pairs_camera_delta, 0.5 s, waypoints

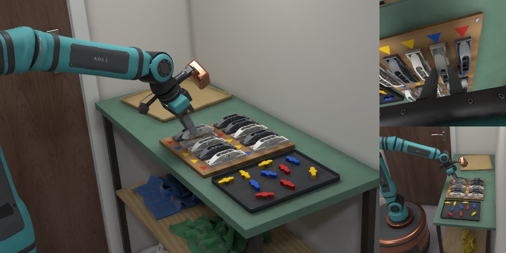R 1 4 1718, 43 73 53, -47 -32 82, 20. Camera 761, -9 -91 -40

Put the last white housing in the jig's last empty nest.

position x=+2 y=+18 z=+8 grip=-20
